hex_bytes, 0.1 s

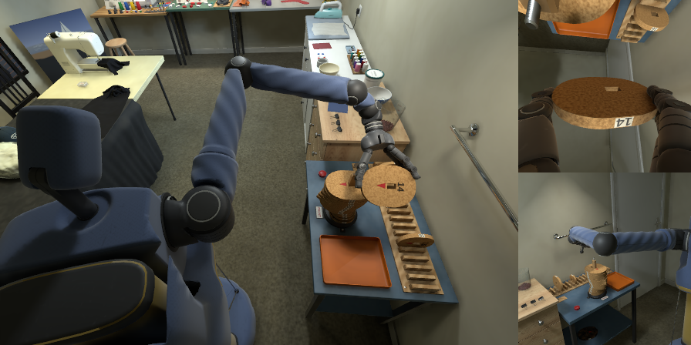R 409 690 520, 11 51 -85, 99 -9 7, 152, tips 0 -92 176, 15 83 180, -15 98 175. Base. Camera 1060, -4 77 64, 100 5 0

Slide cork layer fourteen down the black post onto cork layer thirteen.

8667637087DC6C97CB0B28008008008008147F9800800800800800800
